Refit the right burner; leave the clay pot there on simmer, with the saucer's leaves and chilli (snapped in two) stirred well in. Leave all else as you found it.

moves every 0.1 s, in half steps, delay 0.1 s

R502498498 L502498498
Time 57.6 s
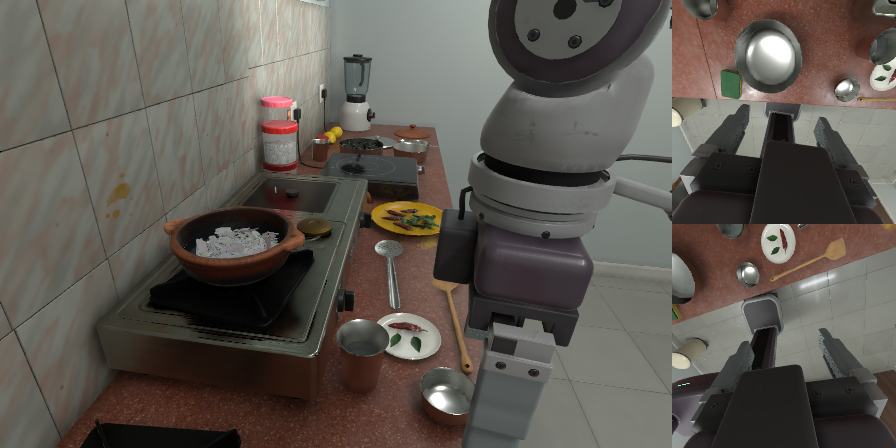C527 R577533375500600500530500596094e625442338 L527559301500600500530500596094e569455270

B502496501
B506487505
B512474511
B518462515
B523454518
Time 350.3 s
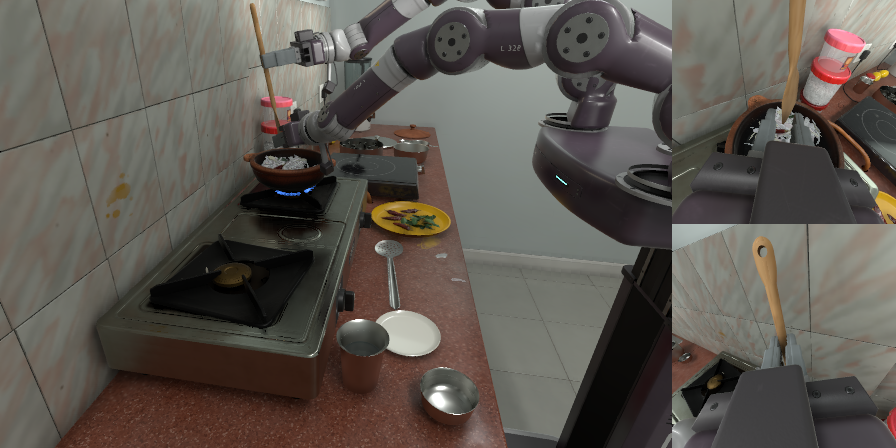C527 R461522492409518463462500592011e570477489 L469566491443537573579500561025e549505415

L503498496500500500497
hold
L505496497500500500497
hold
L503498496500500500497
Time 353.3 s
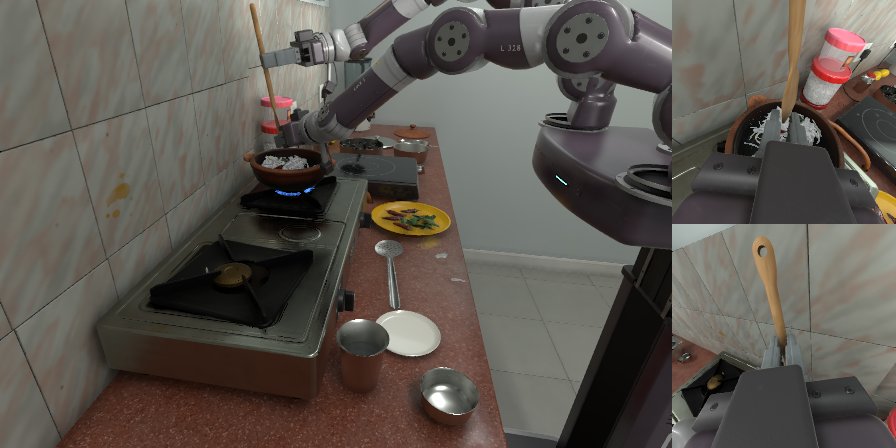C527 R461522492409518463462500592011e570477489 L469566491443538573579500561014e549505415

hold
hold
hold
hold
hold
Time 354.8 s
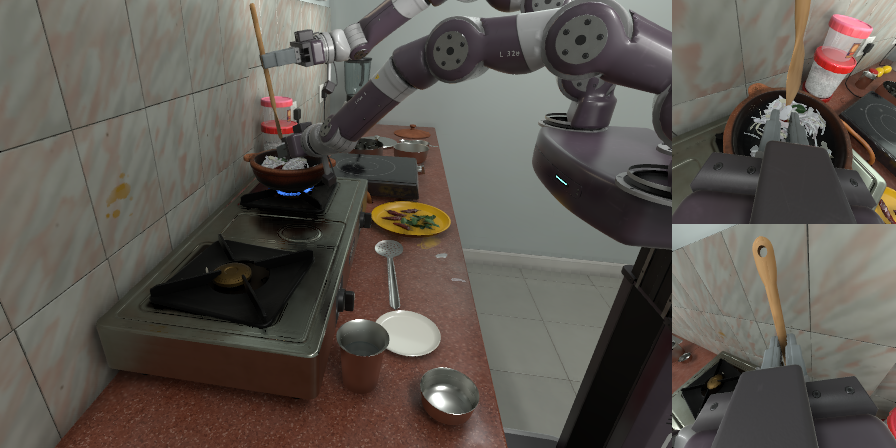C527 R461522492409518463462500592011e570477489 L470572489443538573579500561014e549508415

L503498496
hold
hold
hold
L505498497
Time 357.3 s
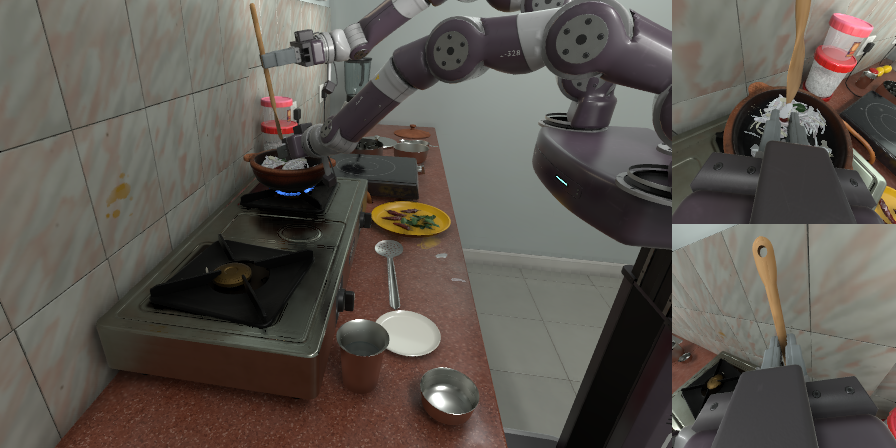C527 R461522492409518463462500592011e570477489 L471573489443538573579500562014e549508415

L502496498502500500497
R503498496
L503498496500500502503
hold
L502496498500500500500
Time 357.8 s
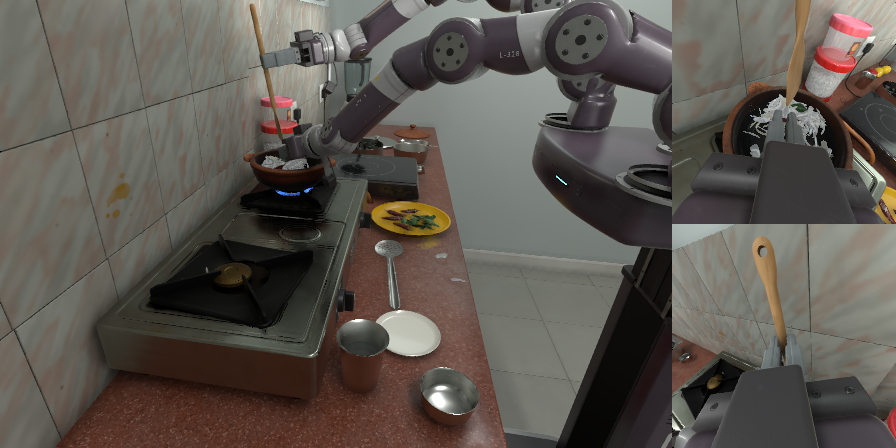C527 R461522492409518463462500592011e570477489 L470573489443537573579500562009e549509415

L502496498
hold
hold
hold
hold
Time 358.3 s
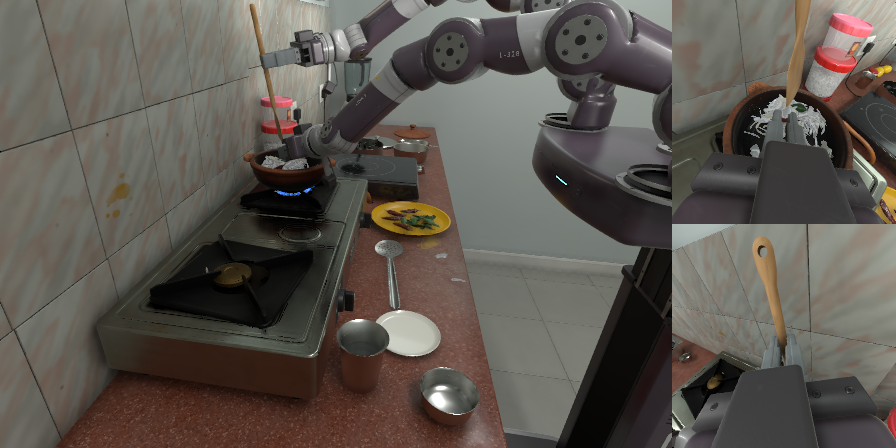C527 R461522492409518463462500592011e570477489 L470573489443538573579500562009e549509415

hold
hold
hold
hold
hold
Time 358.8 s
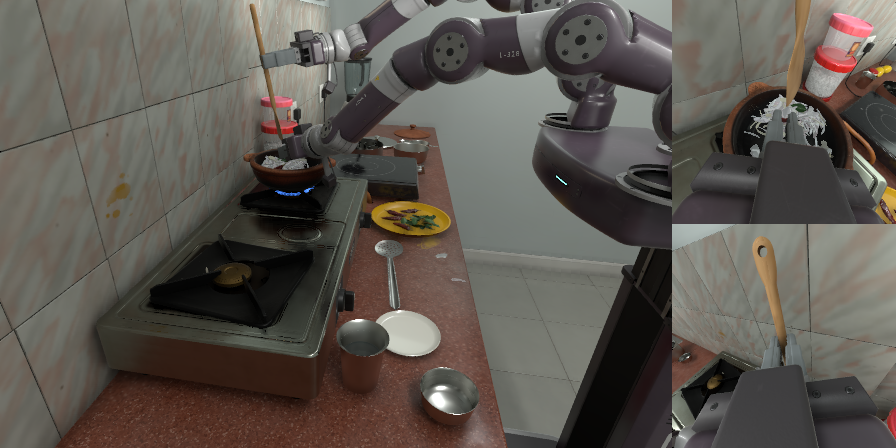C527 R461522492409518463462500592011e570477489 L470573489443538573579500562009e549509415

hold
hold
hold
hold
hold
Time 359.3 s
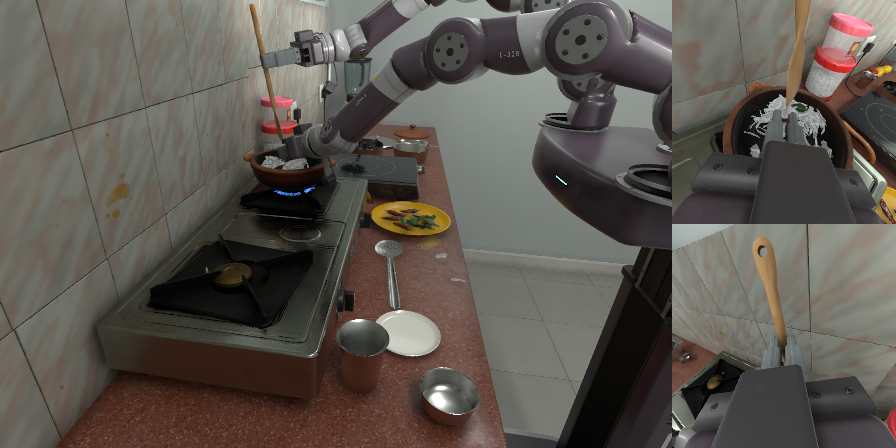C527 R461522492409518463462500592011e570477489 L470573489443538573579500562009e549509415

hold
hold
hold
hold
hold
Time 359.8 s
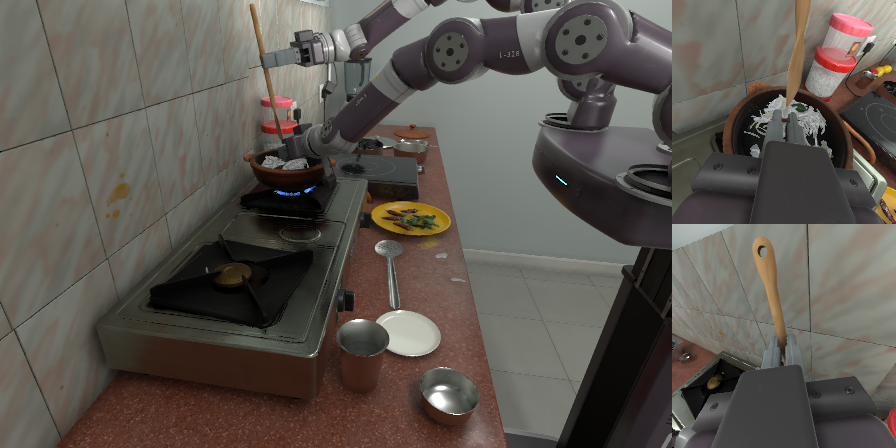C527 R461522492409518463462500592011e570477489 L470573489443538573579500562009e549509415

hold
L503498496500500500531
hold
hold
hold
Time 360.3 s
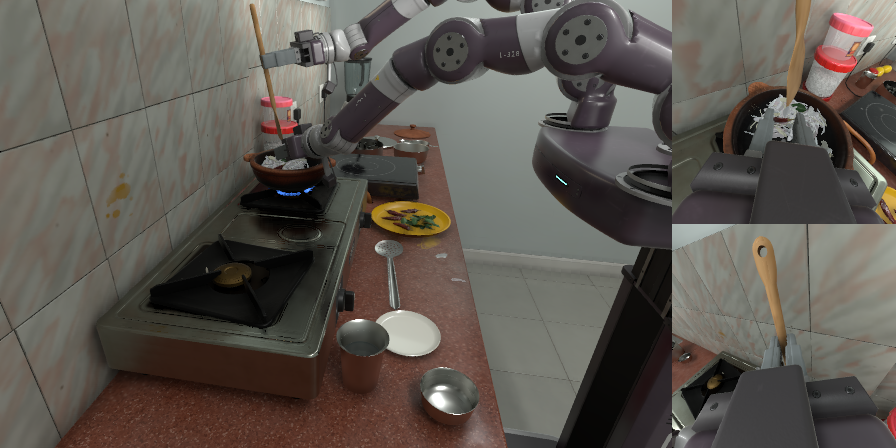C527 R461522492409518463462500592011e570477489 L470573489443538573579500561040e549509415

hold
hold
L507492493
L517480480
L525470469
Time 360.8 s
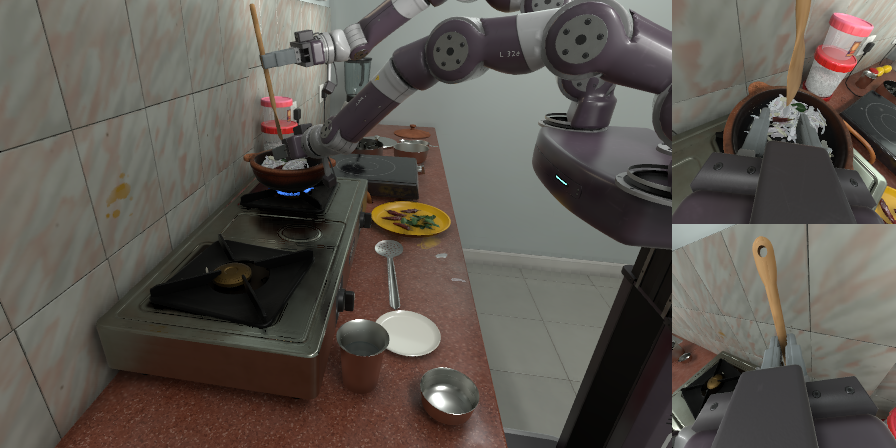C527 R461522492409518463462500592011e570477489 L471573489443538573579500562040e549508414

L529466464
L527466465
L525470469
L519476476
L512486488
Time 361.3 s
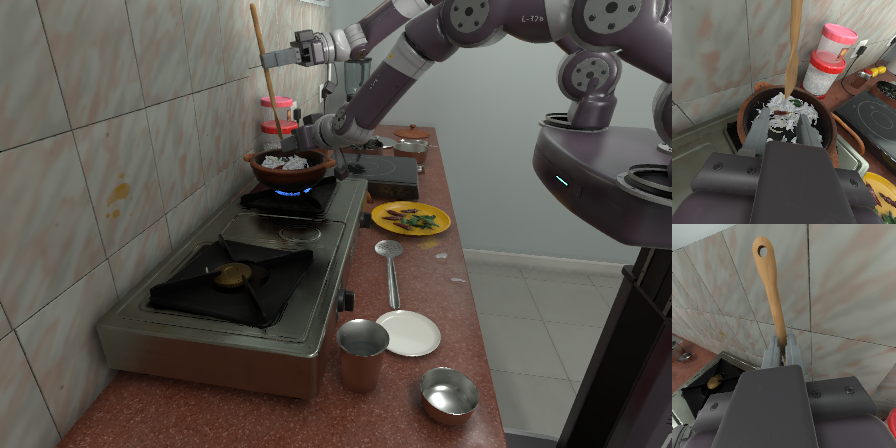C527 R461522492409518462462500592011e570477489 L477565480443537573579500562040e553495410

hold
hold
hold
hold
hold
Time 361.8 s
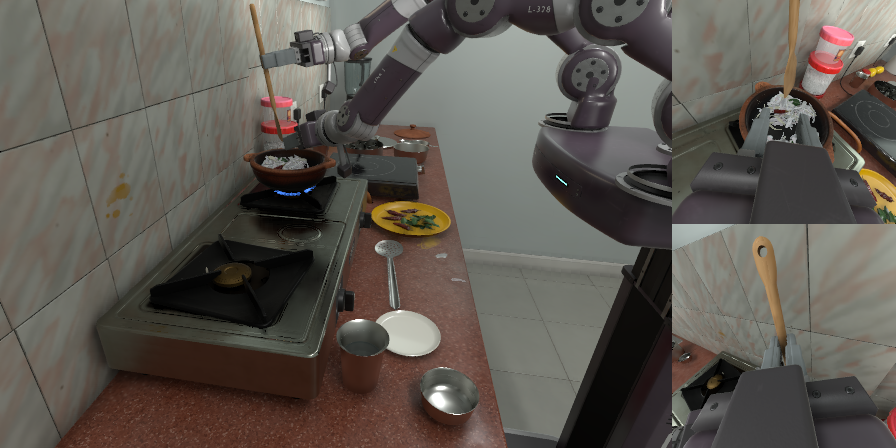C527 R461522492409518463462500592011e569477489 L478563479443538573579500562040e553493409

hold
hold
hold
hold
hold
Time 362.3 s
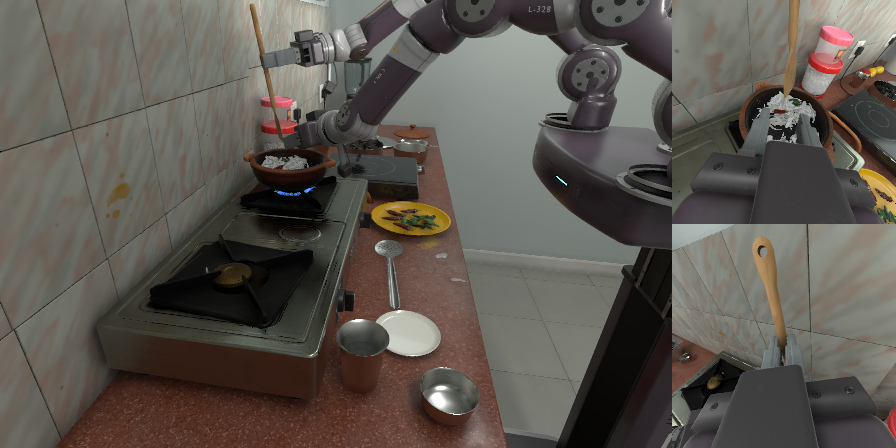C527 R461522492409518463462500592011e570477489 L478563479443538573579500562040e553493409

hold
hold
hold
hold
hold
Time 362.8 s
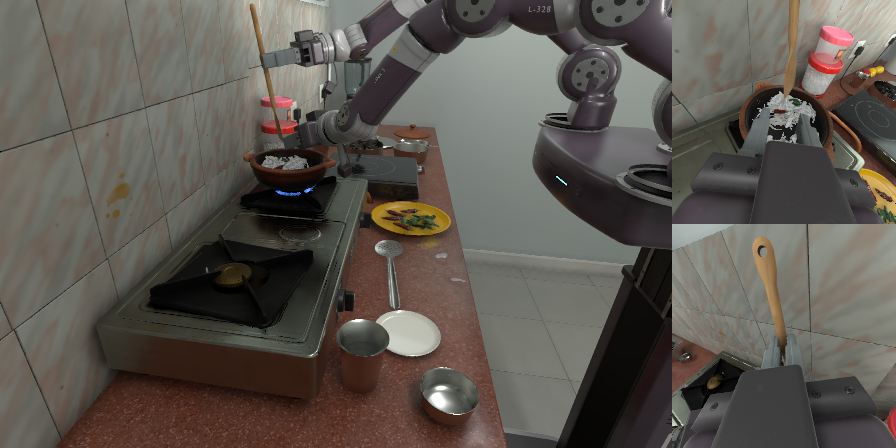C527 R461522492409518463462500592011e570477489 L478563479443538573579500562040e553493409

hold
hold
hold
hold
hold
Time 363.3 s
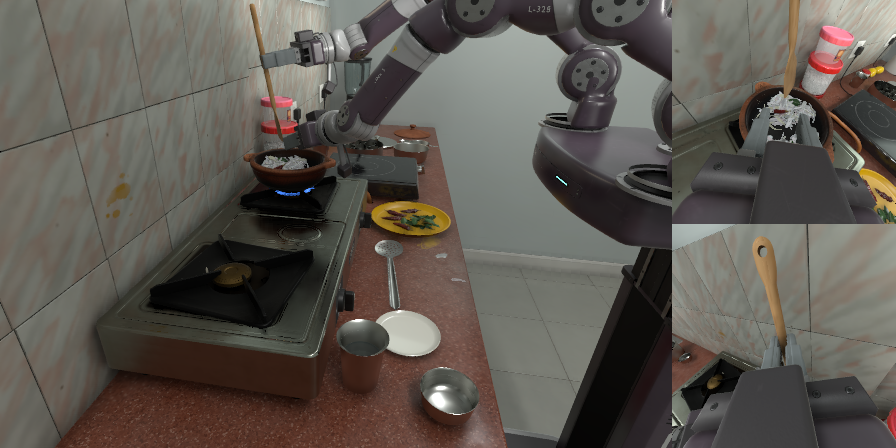C527 R461522492409518463462500592011e570477489 L478563479443538573579500562040e553493409

hold
hold
hold
hold
hold
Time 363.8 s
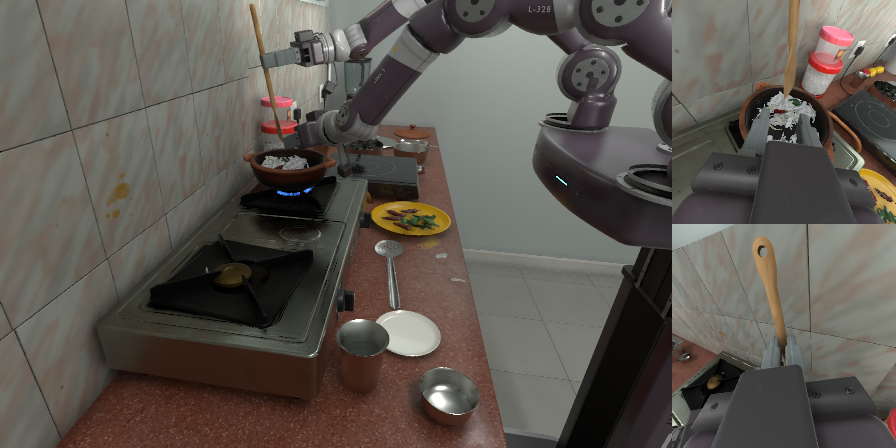C527 R461522492409518463462500592011e570477489 L478563479443538573579500562040e553493409

hold
hold
hold
hold
hold
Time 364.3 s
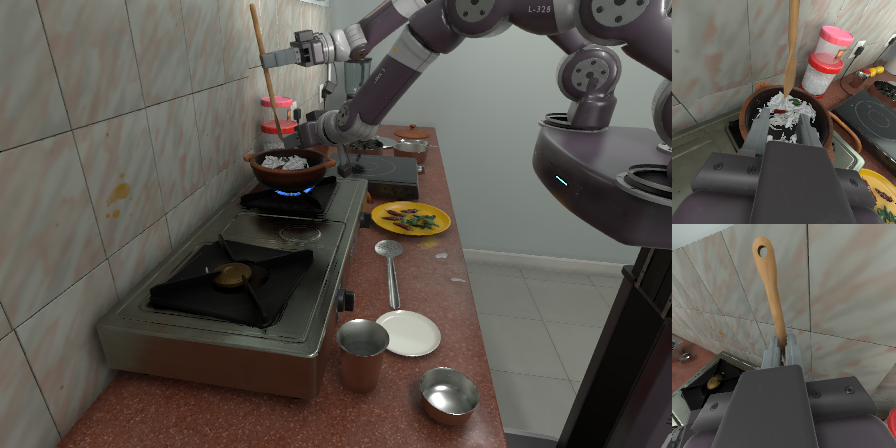C527 R461522492409518463462500592011e570477489 L478563479443538573579500562040e553493409

hold
hold
hold
hold
hold
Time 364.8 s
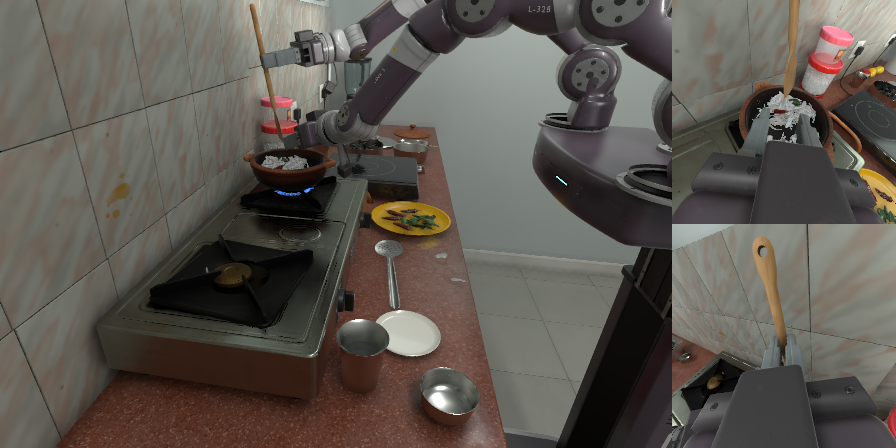C527 R461522492409518463462500592011e570477489 L478563479443538573579500562040e553493409

hold
hold
hold
hold
hold
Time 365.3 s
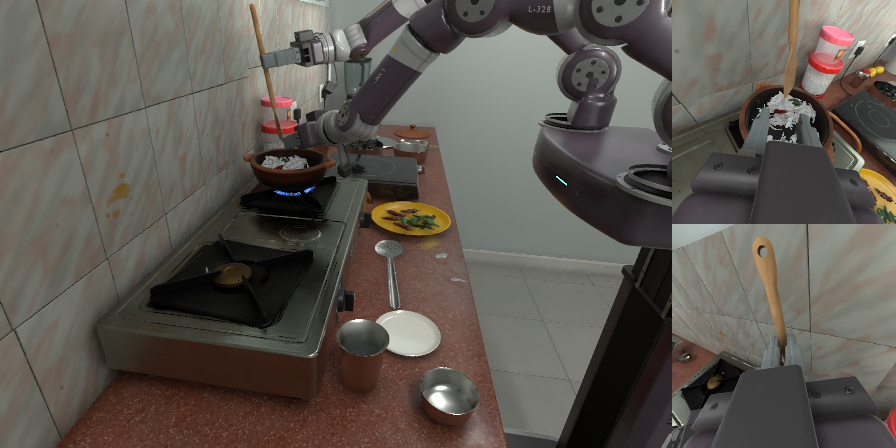C527 R461522492409518463462500592011e570477489 L478563479443538573579500562040e553493409

hold
hold
hold
hold
hold
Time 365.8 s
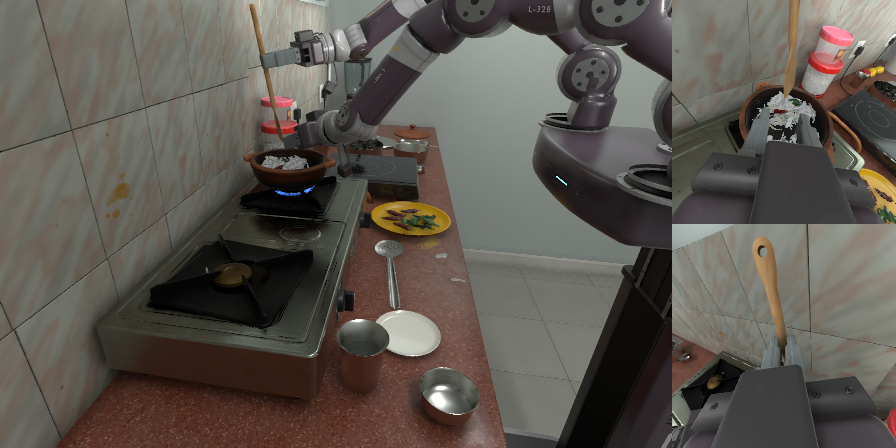C527 R461522492409518463462500592011e570477489 L478563479443538573579500562040e553493409

hold
L488502512500500500497
L476506527
L475508531
L478508525502500502497
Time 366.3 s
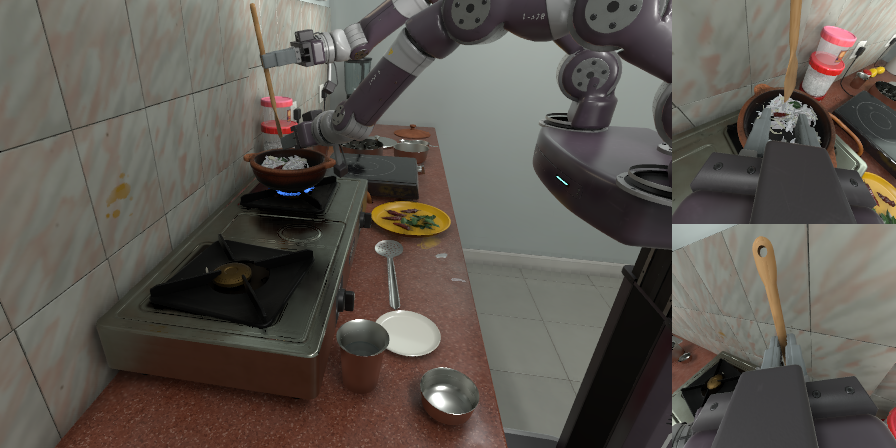C527 R461522492409518463462500593011e570477489 L476564481443538573579500561037e552496411

L483506520
L488506516500500500497
L490506517
L490504515500500500497
L495502507
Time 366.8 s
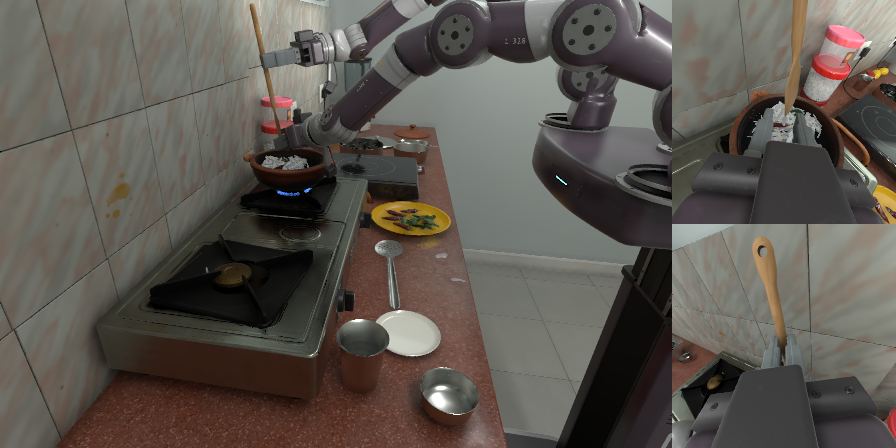C527 R461522492409518463462500592011e570477489 L470567489443538573579500561031e550504414

L500500500502500502497
hold
L503496496500500500497
hold
L503498496500500500497
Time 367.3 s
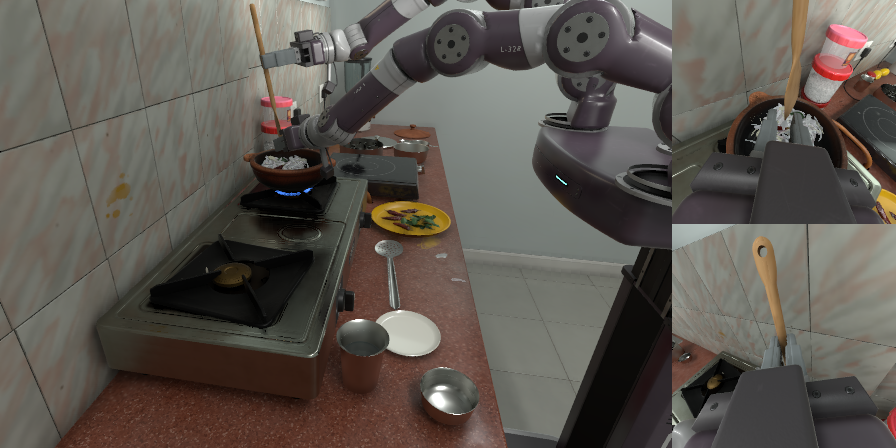C527 R461522492409518462462500592011e570477489 L469568490443537573579500561022e549506415

hold
L503498496500500500497
hold
L504496499500500500497
hold
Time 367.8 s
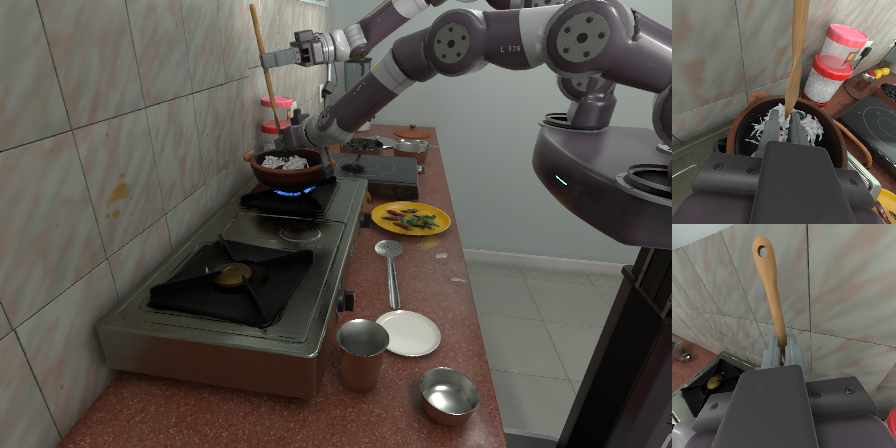C527 R461522492409518463462500592011e570477489 L469568490443538573579500561016e549506414

L503498496502500500497
L503498496
L503498496500500500497
hold
hold
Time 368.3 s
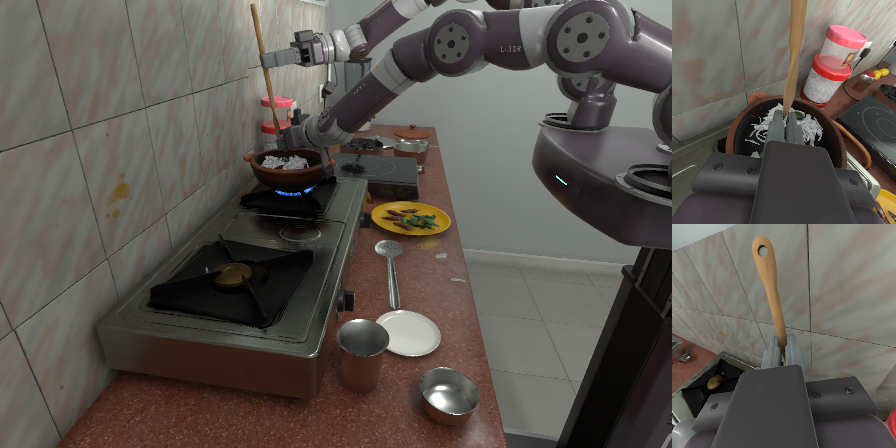C527 R461522492409518462462500592011e569477489 L469568490444538574579500561006e549506414

hold
L503498496
L505506495500498502509
L505516491
L508522489
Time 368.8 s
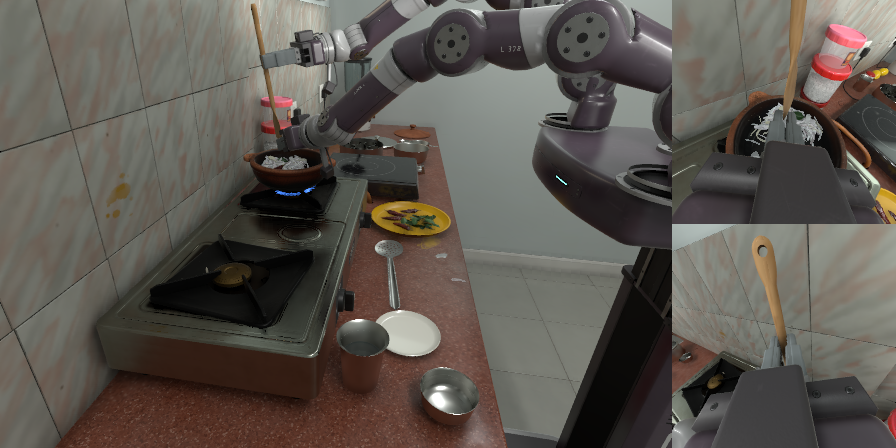C527 R461522492409518462462500592011e569477489 L469568490443537573579500561006e549506414

L510522489
L507518491500500500497
L507518491
hold
L505502495
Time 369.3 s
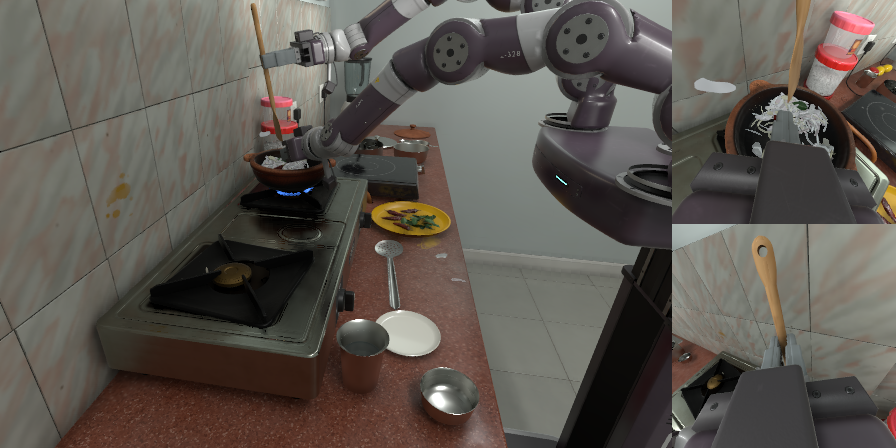C527 R461522492409518463462500592011e570477489 L471574488443537573579500561000e549509414

hold
hold
L502498498
hold
hold
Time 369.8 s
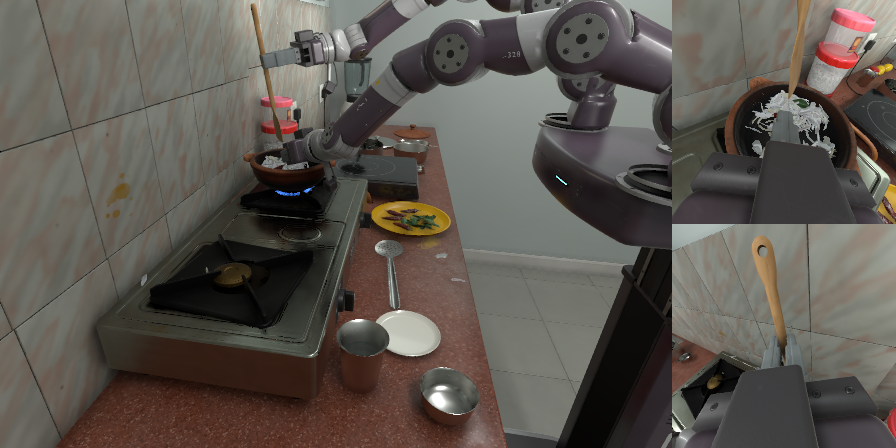C527 R461522492409518463462500592011e570477489 L471575488443537573579500561000e549509414

hold
hold
hold
hold
hold
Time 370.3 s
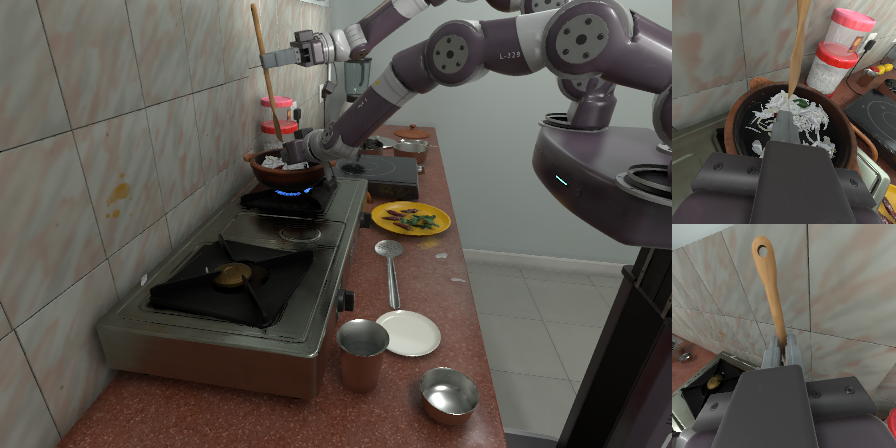C527 R461522492409518463462500592011e570477489 L471575488443537573579500561000e549509414

hold
hold
hold
hold
hold
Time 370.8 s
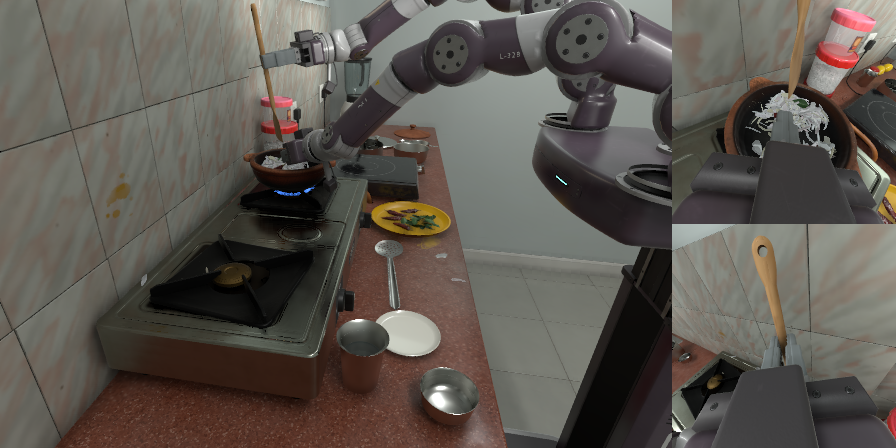C527 R461522492409518463462500592011e570477489 L471575488443538573579500561000e549509414

hold
hold
hold
hold
hold
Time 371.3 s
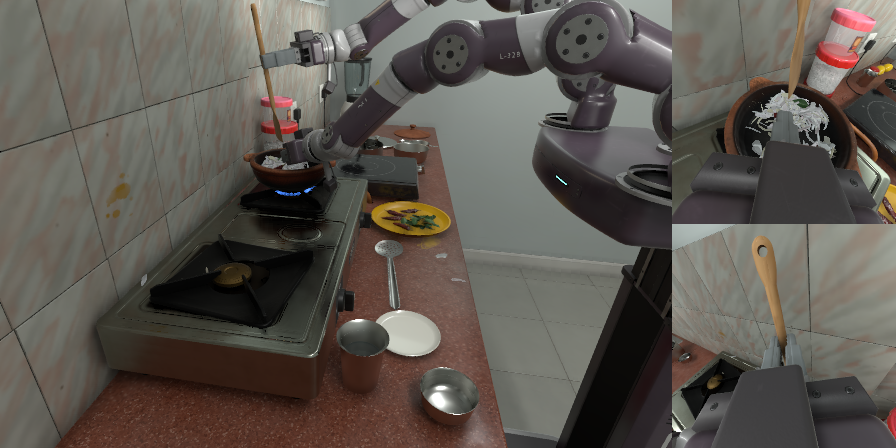C527 R461522492409518463462500592011e570477489 L471575488443538573579500561000e549509414

hold
hold
hold
hold
hold
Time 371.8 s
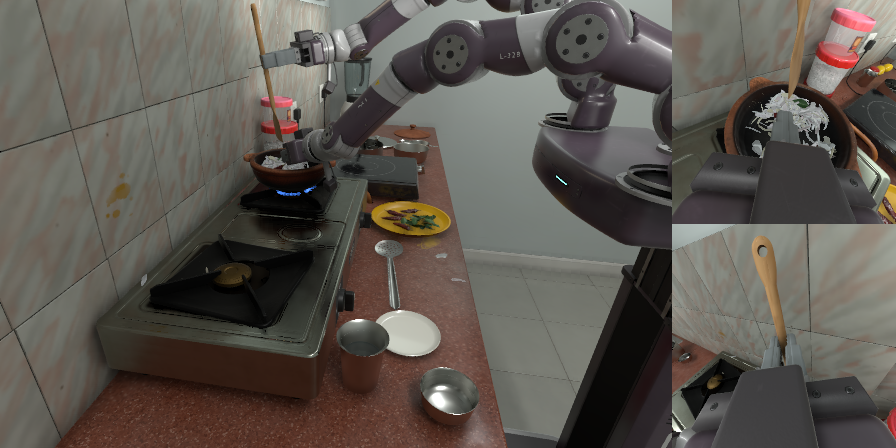C527 R461522492409518463462500592011e570477489 L471575488443538573579500561000e549509414

hold
hold
hold
hold
hold
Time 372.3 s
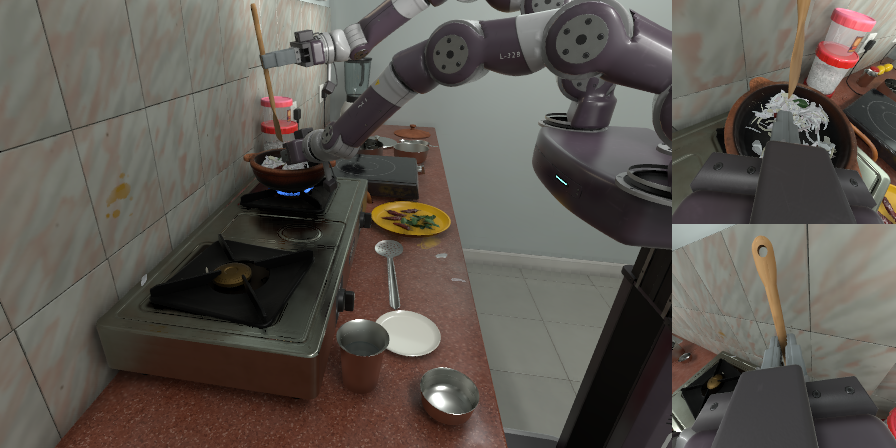C527 R461522492409518463462500592011e570477489 L471575488443538573579500561000e549509414

hold
hold
hold
hold
hold
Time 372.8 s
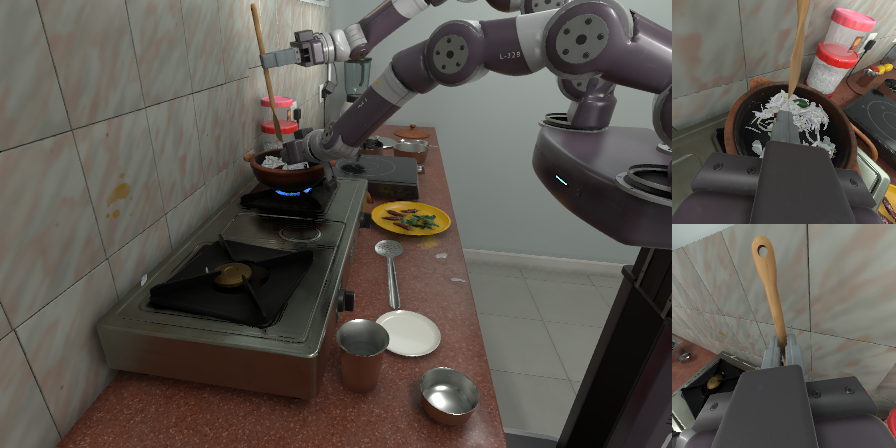C527 R461522492409518463462500592011e570477489 L471575488443538573579500561000e549509414

hold
hold
hold
hold
hold
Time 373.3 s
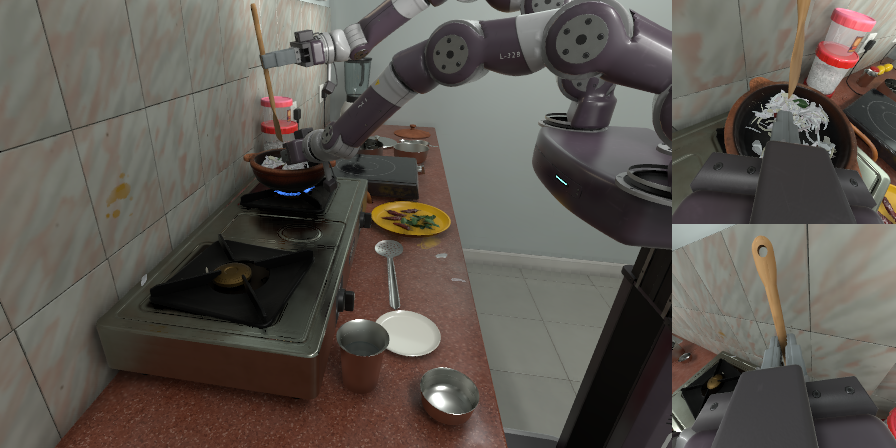C527 R461522492409518463462500592011e570477489 L471575488443538573579500561000e549509414

hold
hold
hold
hold
hold
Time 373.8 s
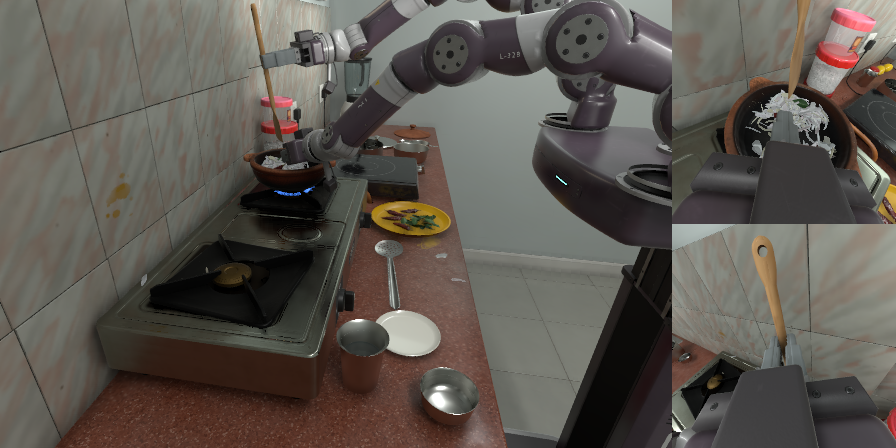C527 R461522492409518463462500592011e570477489 L471575488443537573579500561000e549509414

hold
hold
hold
hold
hold
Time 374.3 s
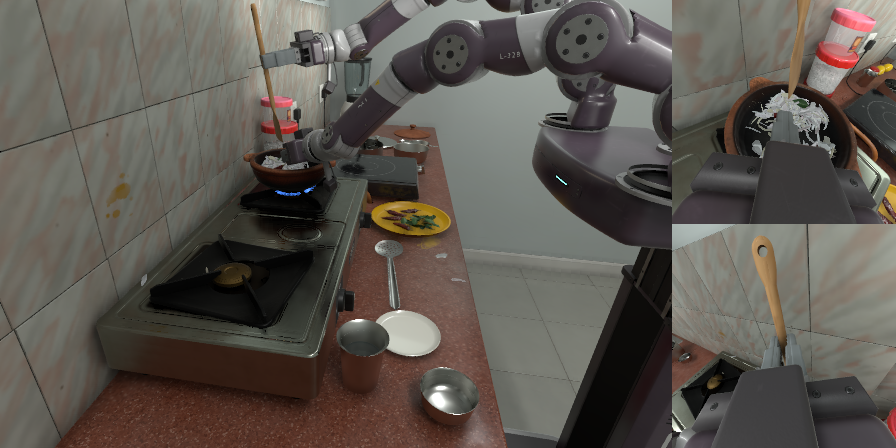C527 R461522492409518463462500592011e570477489 L471575488443538573579500561000e549509414

hold
hold
hold
hold
hold
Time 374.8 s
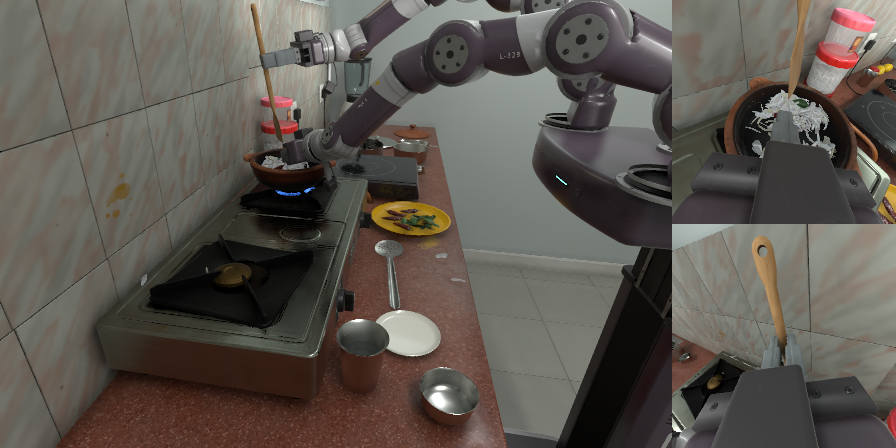C527 R461522492409518463462500592011e570477489 L471575488443538573579500561000e549509414

hold
hold
hold
hold
hold
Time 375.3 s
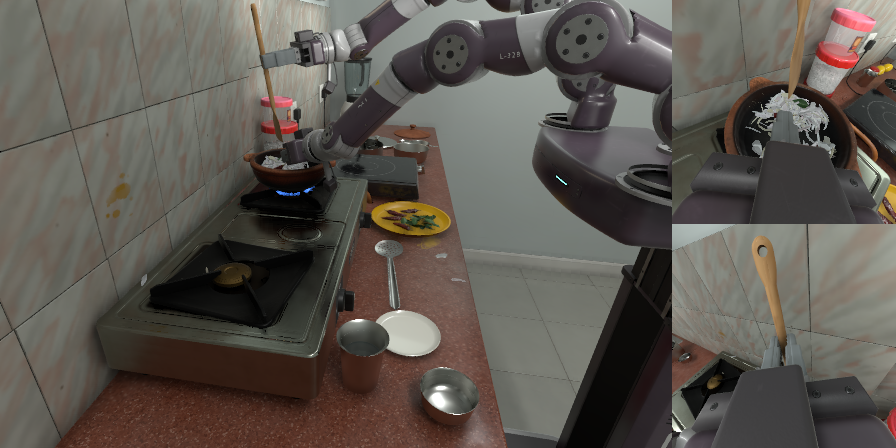C527 R461522492409518463462500592011e570477489 L471575488443538573579500561000e549509414

hold
hold
hold
hold
hold
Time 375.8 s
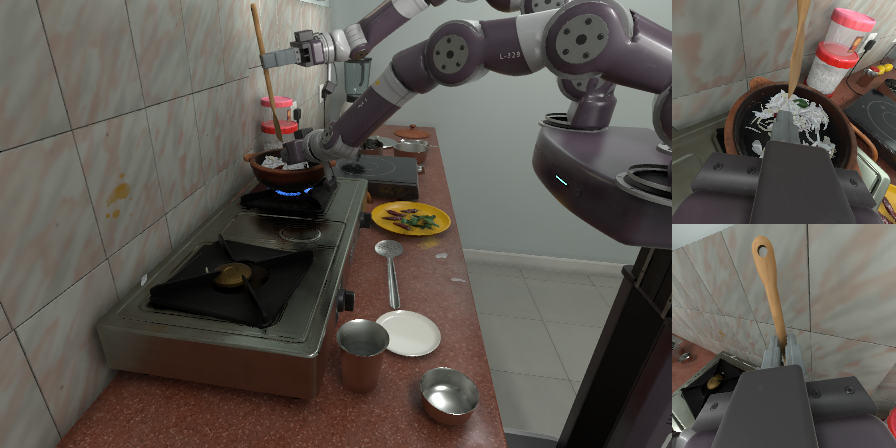C527 R461522492409518463462500592011e570477489 L471575488443538573579500561000e549509414

hold
hold
hold
hold
hold
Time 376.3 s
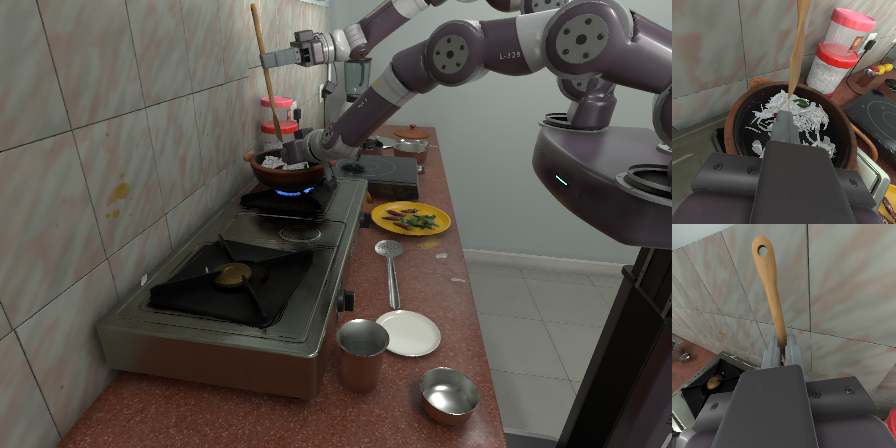C527 R461522492409518463462500592011e570477489 L471575488443538573579500561000e549509414

hold
hold
hold
hold
hold
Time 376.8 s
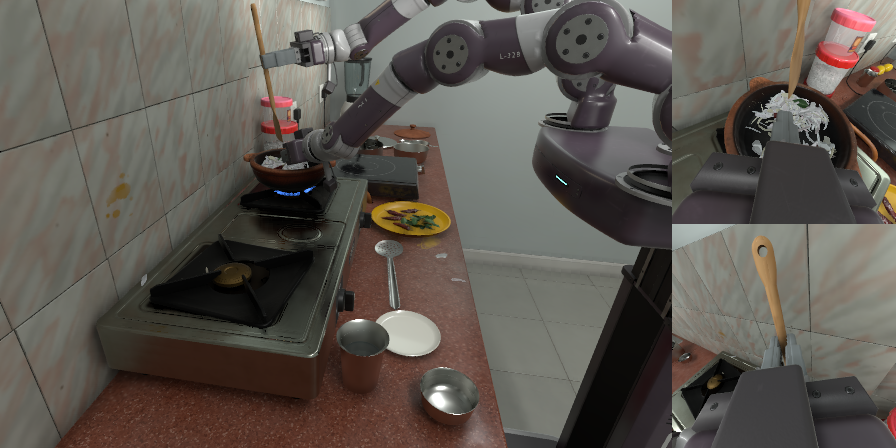C527 R461522492409518463462500592011e570477489 L471575488443538573579500561000e549509414

hold
hold
hold
hold
hold
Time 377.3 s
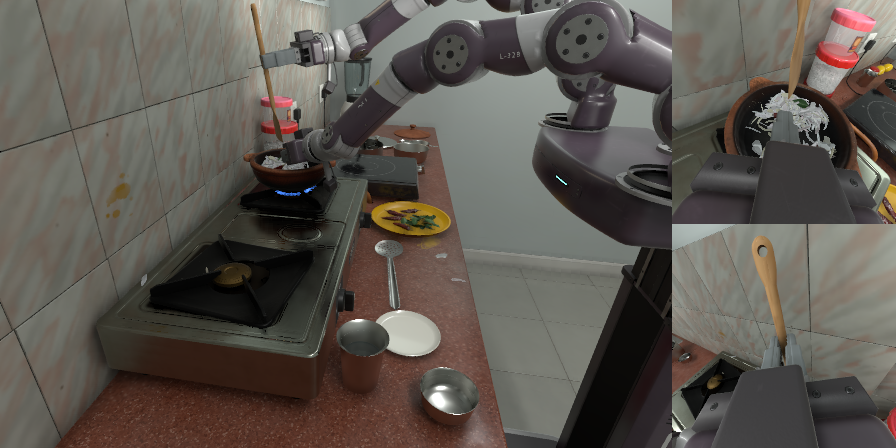C527 R461522492409518463462500592011e570477489 L471575488443538573579500561000e549509414

hold
hold
hold
hold
hold
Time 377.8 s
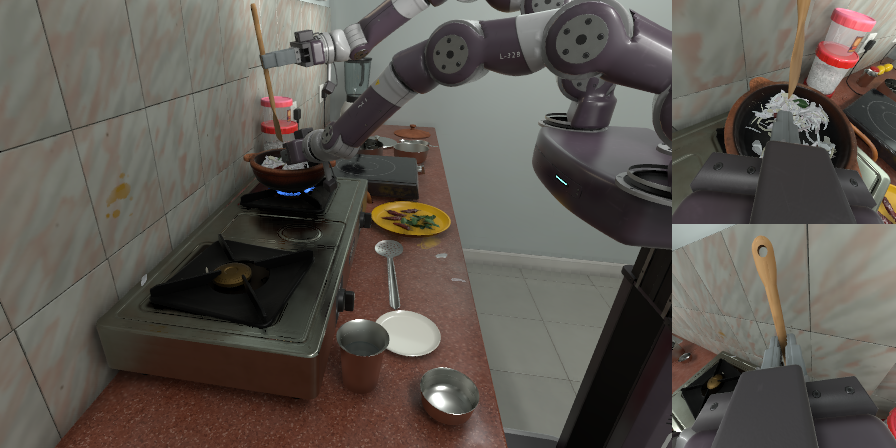C527 R461522492409518463462500592011e570477489 L471575488443538573579500561000e549509414

hold
hold
hold
hold
hold
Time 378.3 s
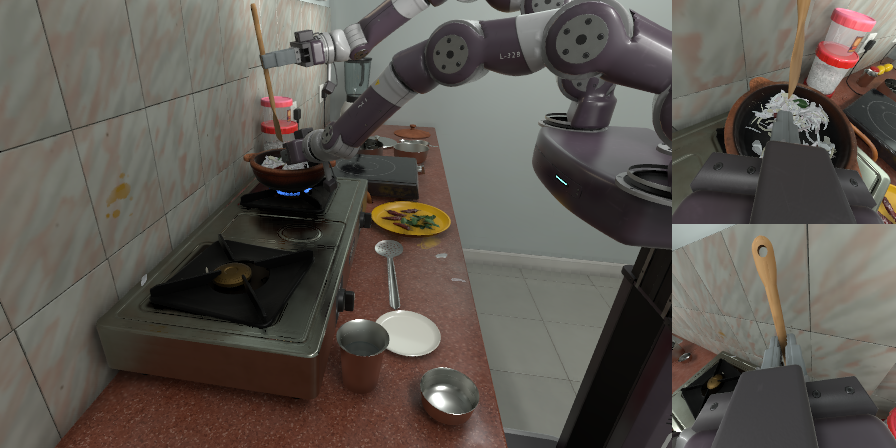C527 R461522492409518463462500592011e570477489 L471575488443537573579500561000e549509414

hold
hold
hold
hold
hold
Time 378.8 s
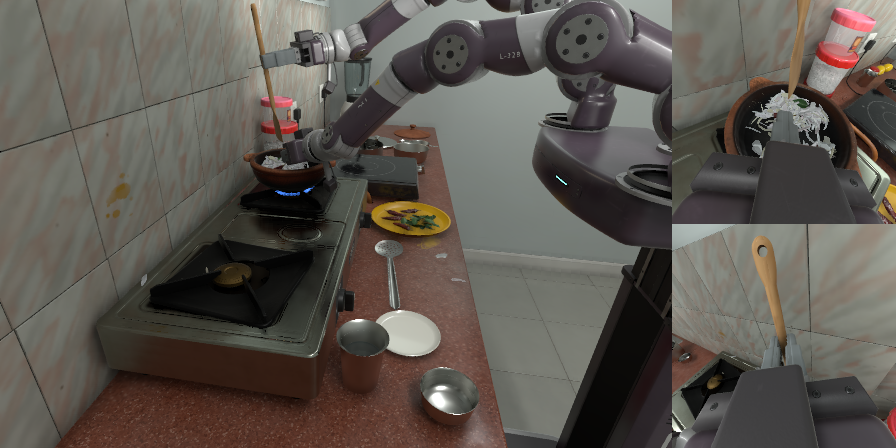C527 R461522492409518463462500592011e570477489 L471575488443538573579500561000e549509414

hold
hold
hold
hold
hold
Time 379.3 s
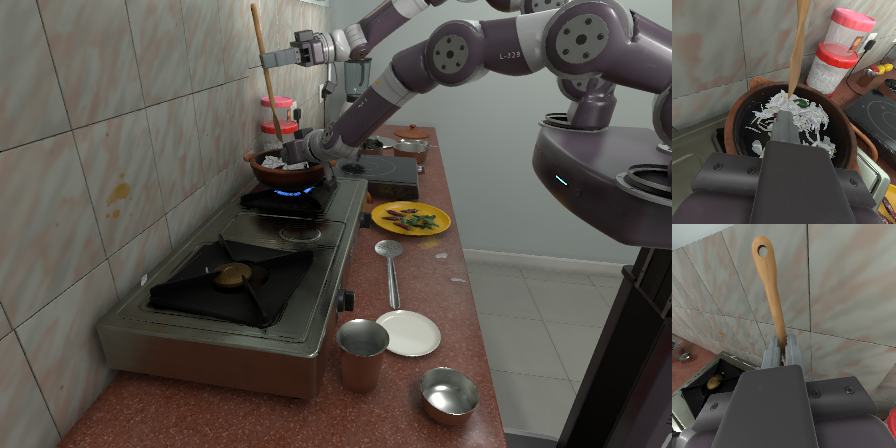C527 R461522492409518463462500592011e570477489 L471575488443538573579500561000e549509414

hold
hold
hold
hold
hold
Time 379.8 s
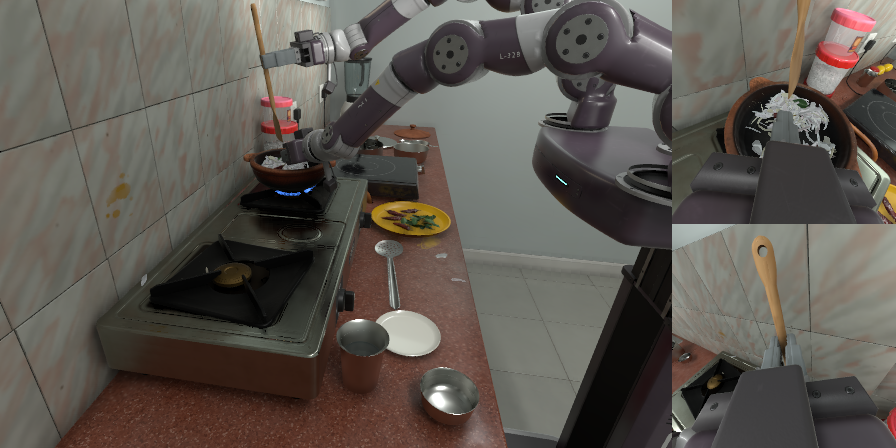C527 R461522492409518463462500592011e570477489 L471575488443537573579500561000e549509414

hold
hold
hold
hold
hold
